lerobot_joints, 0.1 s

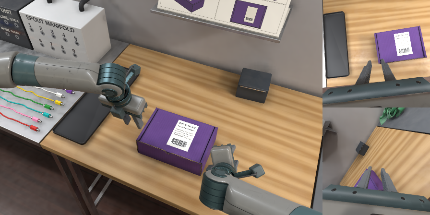R joints 126 44 -117 132 -127 70 -21, 646 -201 1017, 80 2 -60, -53 -46 -71, 36. L joints 127 29 -113 103 105 -74 70, 635 127 1016, 28 0 -96, 2 -100 0, 36. Torso joints 566. Base. Camera 111 -246 1785, 60 31 -74, 44 -90 -2
{"right_j1.pos": 126.1, "right_j2.pos": 44.5, "right_j3.pos": -117.4, "right_j4.pos": 132.1, "right_j5.pos": -127.2, "right_j6.pos": 70.0, "right_j7.pos": -20.5, "right_grip.pos": 28, "left_j1.pos": 127.1, "left_j2.pos": 28.5, "left_j3.pos": -113.5, "left_j4.pos": 102.7, "left_j5.pos": 105.2, "left_j6.pos": -73.8, "left_j7.pos": 69.7, "left_grip.pos": 28, "t1.pos": 565.7, "forward.pos": 0.0, "left.pos": 0.0, "turn_left.pos": 0.0}

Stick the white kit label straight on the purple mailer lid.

{"right_j1.pos": 126.2, "right_j2.pos": 44.4, "right_j3.pos": -117.4, "right_j4.pos": 132.0, "right_j5.pos": -127.1, "right_j6.pos": 70.0, "right_j7.pos": -20.5, "right_grip.pos": 28, "left_j1.pos": 131.1, "left_j2.pos": 38.2, "left_j3.pos": -115.2, "left_j4.pos": 110.8, "left_j5.pos": 101.7, "left_j6.pos": -73.8, "left_j7.pos": 68.9, "left_grip.pos": 28, "t1.pos": 565.1, "forward.pos": 0.1, "left.pos": 0.0, "turn_left.pos": 0.0}
